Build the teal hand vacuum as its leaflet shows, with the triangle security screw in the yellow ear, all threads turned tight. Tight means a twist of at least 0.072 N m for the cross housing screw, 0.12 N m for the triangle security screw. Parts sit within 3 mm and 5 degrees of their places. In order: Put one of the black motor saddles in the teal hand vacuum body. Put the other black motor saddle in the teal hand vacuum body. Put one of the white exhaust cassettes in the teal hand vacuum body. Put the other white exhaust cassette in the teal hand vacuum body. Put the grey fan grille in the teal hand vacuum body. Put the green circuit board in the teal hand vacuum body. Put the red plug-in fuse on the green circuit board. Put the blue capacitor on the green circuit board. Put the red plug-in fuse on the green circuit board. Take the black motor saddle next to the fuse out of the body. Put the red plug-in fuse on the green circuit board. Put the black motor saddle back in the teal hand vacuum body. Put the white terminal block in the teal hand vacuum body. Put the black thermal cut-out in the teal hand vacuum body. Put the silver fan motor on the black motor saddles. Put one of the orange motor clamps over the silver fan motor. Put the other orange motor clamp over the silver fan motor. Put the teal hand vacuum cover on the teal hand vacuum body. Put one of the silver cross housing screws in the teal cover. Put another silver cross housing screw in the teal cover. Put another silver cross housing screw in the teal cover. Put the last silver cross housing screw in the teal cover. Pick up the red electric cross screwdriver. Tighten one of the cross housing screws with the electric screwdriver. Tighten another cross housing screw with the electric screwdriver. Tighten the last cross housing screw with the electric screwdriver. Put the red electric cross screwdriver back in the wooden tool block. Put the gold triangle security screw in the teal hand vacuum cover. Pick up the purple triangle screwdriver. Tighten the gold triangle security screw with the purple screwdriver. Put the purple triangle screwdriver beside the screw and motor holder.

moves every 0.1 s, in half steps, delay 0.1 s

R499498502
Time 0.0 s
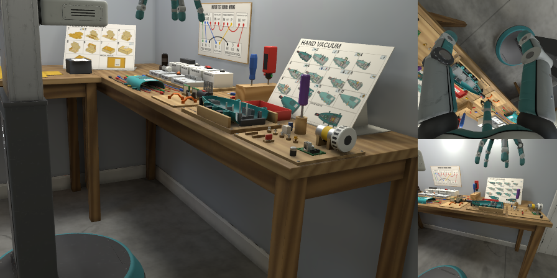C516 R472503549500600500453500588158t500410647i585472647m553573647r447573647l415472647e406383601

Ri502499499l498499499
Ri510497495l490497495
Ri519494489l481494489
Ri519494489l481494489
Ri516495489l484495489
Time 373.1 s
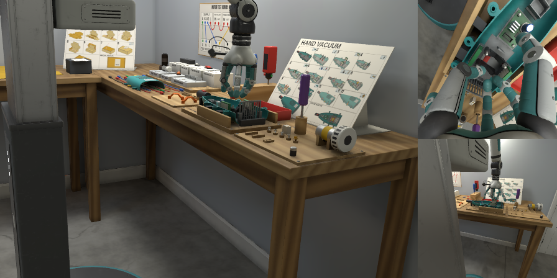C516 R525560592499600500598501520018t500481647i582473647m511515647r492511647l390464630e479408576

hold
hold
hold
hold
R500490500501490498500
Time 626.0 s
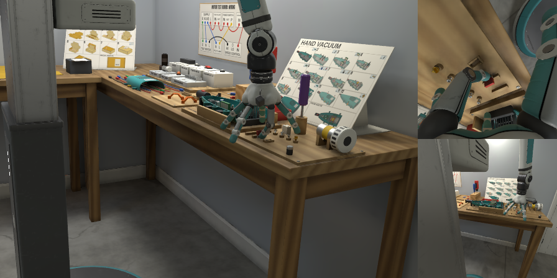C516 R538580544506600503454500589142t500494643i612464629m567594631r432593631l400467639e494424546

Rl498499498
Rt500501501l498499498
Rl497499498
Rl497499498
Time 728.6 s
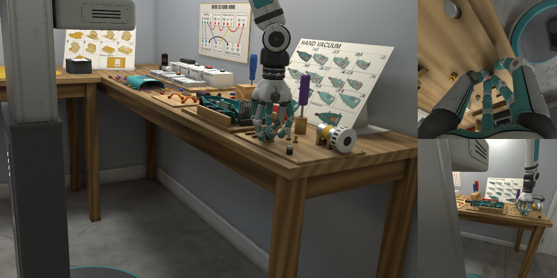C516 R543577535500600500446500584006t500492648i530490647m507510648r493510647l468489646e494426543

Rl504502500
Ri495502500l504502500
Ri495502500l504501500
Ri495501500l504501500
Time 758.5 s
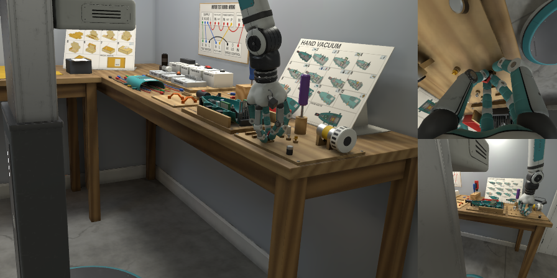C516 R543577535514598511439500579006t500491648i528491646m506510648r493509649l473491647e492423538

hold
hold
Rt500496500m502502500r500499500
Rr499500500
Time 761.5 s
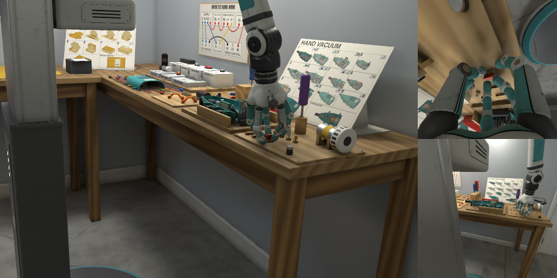C516 R543578536515598512439500579023t500482647i535489647m511516646r488517649l465489646e492424538

R497496501493510512500
R499496502490512513500
R498496503490514513500
R498496503492514514500
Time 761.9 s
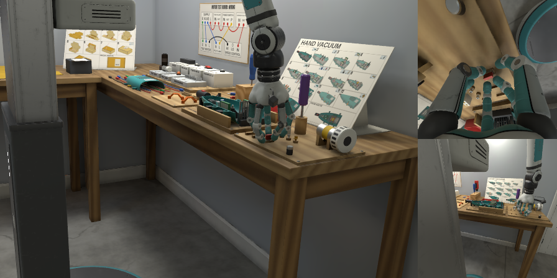C516 R543578536508600505445500583023t500482647i535489647m511516646r488516647l465489646e493424541

R497496501492512514500
R498496499495508509500
hold
hold
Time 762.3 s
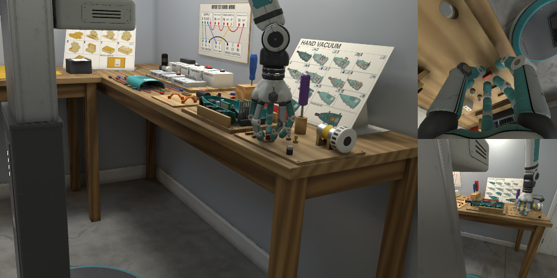C516 R543577536500600500451500587023t500482647i535489647m511516646r488516647l465489646e494425543

R497498498498502499500
R495498497
R497498498500502500500
hold
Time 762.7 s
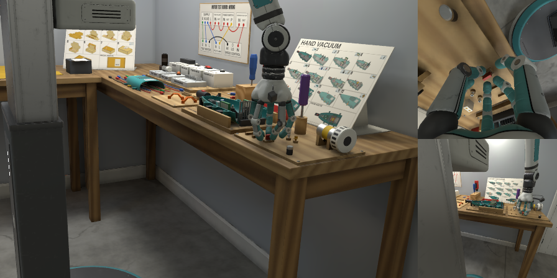C516 R543577535500600500452500588023t500482647i535489647m511516646r488516647l465489646e494425543

R497498501
hold
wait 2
Rt500509500m496494500r504495500
hold
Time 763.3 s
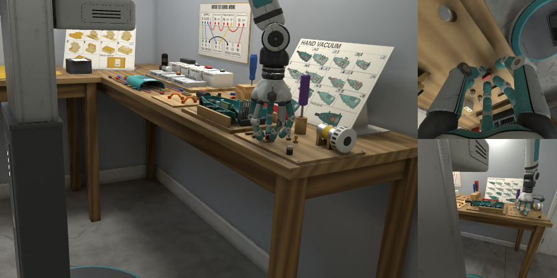C516 R543577535500600500453500588021t500483647i535489647m511516646r488516647l465489646e494425543

Rt500509500r504495500
Rm496494499r504495499
Rm496494499r504495499
Rt500502499r504495499
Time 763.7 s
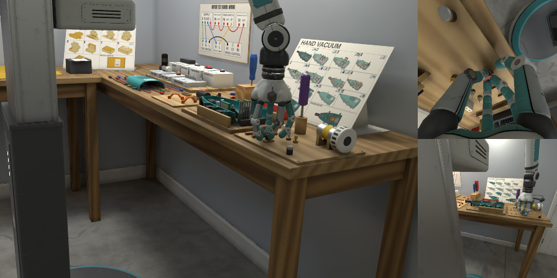C516 R543577535500600500453500588007t500491647i535489647m507510647r492511647l465489646e494425543

Rt500504498m496494499r504495499
Rt500505497r504495499
Rt500507496m496495499r504495499
Rt500508495m494493496r505493497
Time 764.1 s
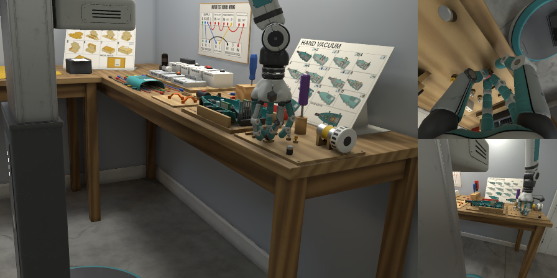C516 R543577535500600500453500588005t500490647i535489647m506508649r493509649l465489646e494425543

Rt500509495m493492494r507491495
hold
hold
Rt500502500m498498498r501499498
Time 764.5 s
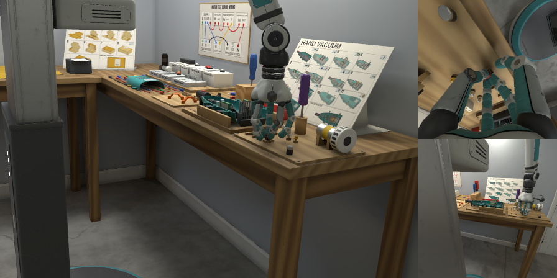C516 R543577535500600500453500588004t500491647i535489647m506508648r494508649l465489646e494425543

Rt500503499r500501499
Rt500505498r500502499
Rt500507497m497497497r502498497
Rt500507496m496496496
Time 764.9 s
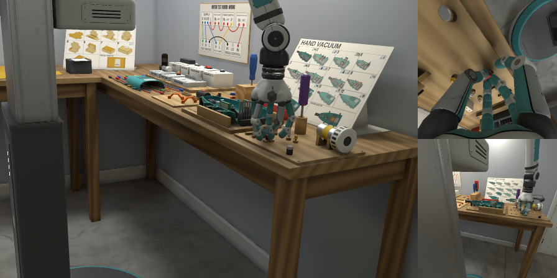C516 R543577535500600500453500588006t500491647i535489647m506509648r493511648l465489646e494425543

Rt500507495m496494495r503495498
hold
hold
hold
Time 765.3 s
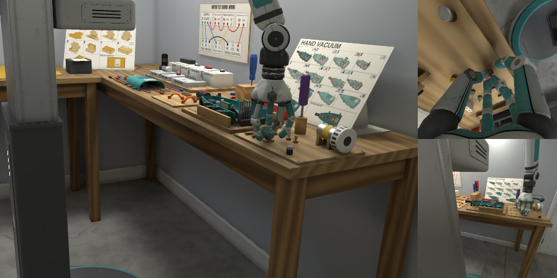C516 R543577535500600500453500588005t500492646i535489647m506510647r493510649l465489646e494425543

R497478501
R496458507
R489448526502500501500
R481448547503500502500
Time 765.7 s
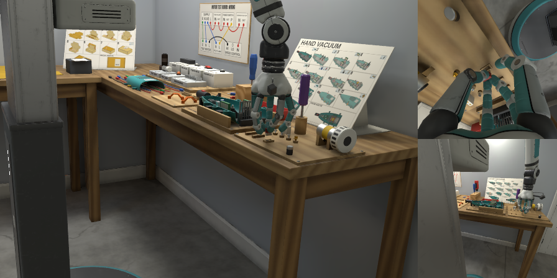C516 R542570538500600500453500588005t500492646i535489647m506510647r493510649l465489646e490419545

R473450566505500503500
R468452579505498503500
R466456585505498503500
R465460587507500504500
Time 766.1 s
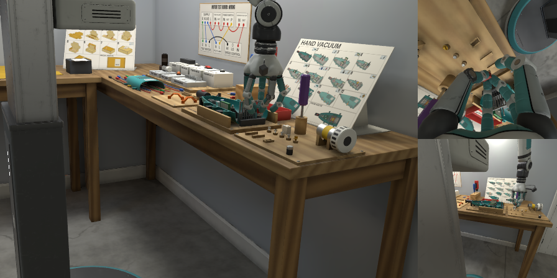C516 R536560554498600504452496588005t500492646i535489647m506510647r493510649l465489646e484410553

R464466588507500504500
R464470588507498504500
R464474588509498505500
R464478588510500504500
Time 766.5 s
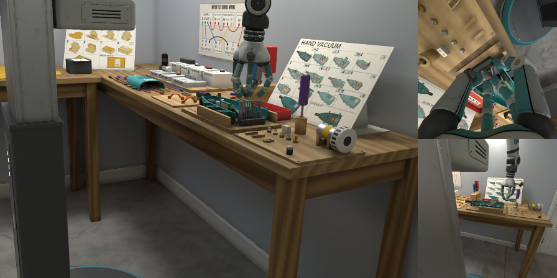C516 R528553574495600508452490587005t500492646i535489647m506510647r493510649l465489646e478404562

R463486590508500502500
R464492593507500504500
R464504593509500505500
R465516587507498504500
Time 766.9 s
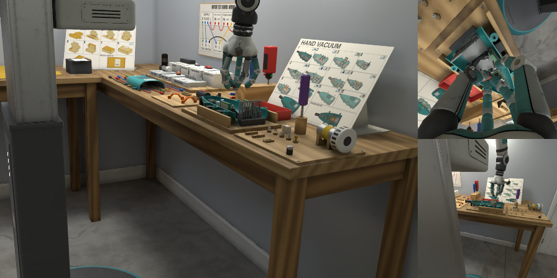C516 R520552594492599513452485586005t500492646i535489647m506510647r493510649l465489646e475402572

R469530573507498504500
R476542558
R485548540504500500500
R491548523504500500500
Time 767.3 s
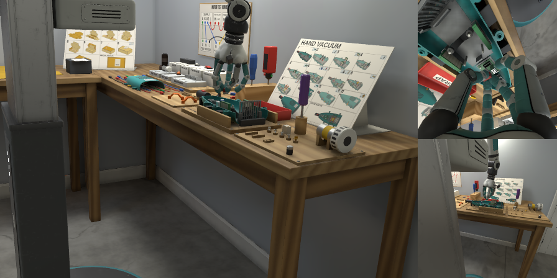C516 R515561608490598516451481585005t500492646i535489647m506510647r493510649l465489646e478408580

R495540509
R497530501503500502500
R500514500
R499504497
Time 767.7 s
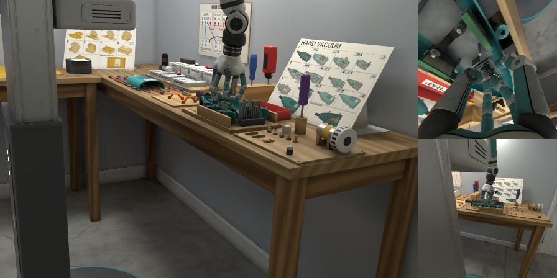C516 R515568610489598518452479585005t500492646i535489647m506510647r493510649l465489646e482414582

hold
hold
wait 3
R502498497
hold
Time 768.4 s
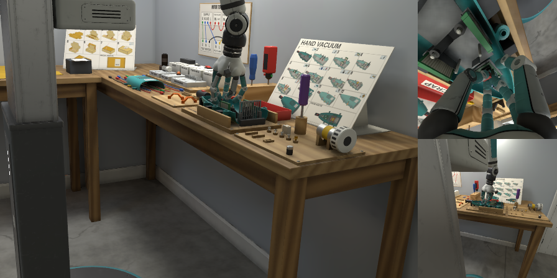C516 R515568610489598518452479585005t500492646i535489647m506510647r493510649l465489646e482414582

R499498497
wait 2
R497500498507502497500
R496504495514504497500
R499504494512502500500
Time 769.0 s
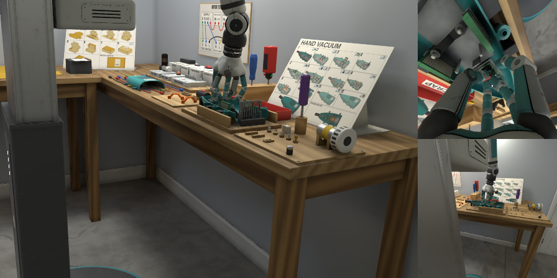C516 R515568610490597521452477585005t500492646i535489647m506510647r493510649l465489646e483414580

R500504496508500502500
R499502497
hold
hold
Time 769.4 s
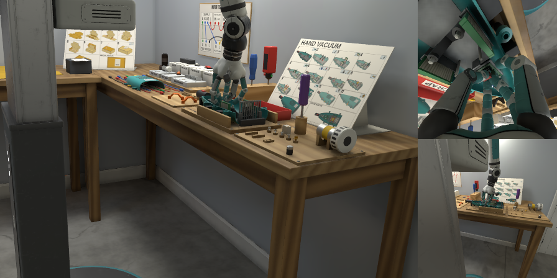C516 R515569609490596526453472584005t500492646i535489647m506510647r493510649l465489646e484415579

R498500499
Rt500500501i492502500m498495499r504495497l508503500
Rt500499502m498493499r506491495
Rm498493499r507489493
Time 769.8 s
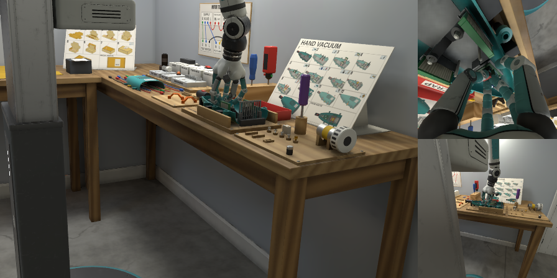C516 R515569609490596526453472584006t500490648i530490647m507509648r493509648l470490647e484415579

Rt500503500m496493498r506492495
Rt500507497m497498498r503497498l501500500
Rt500511494m497500498r502499499
Rt500513490m498501498r501499499
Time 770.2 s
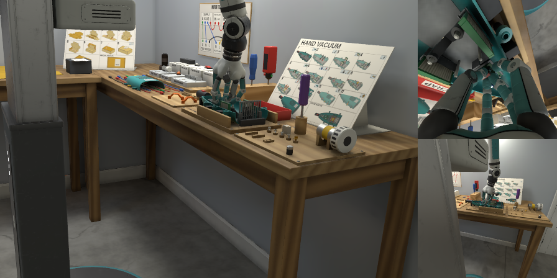C516 R515569609490596526453472584005t500489649i527491647m507508649r494508648l473491647e484415579

Rt500512490m498499498r503498498
Rt500511490m496496496r504495496
Rm495493495r504492495
Rt500508496m493490493r505489493
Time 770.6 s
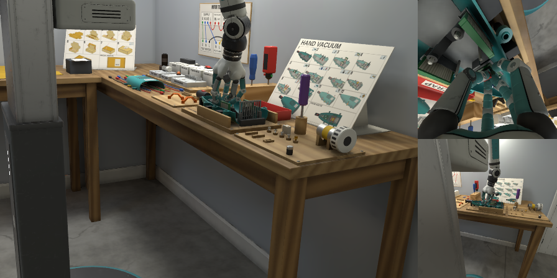C516 R515569609490596526453472584005t500494643i527491647m507511648r494511648l473491647e484415579

Rt500506499m493488492r505486492
Rt500510497r504486492
hold
hold
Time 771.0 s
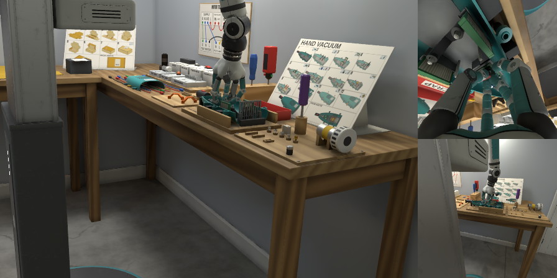C516 R515569609490596526453472584004t500492647i527491647m506509647r493508647l473491647e484415579

R497500498
R497502498
R498504499
hold
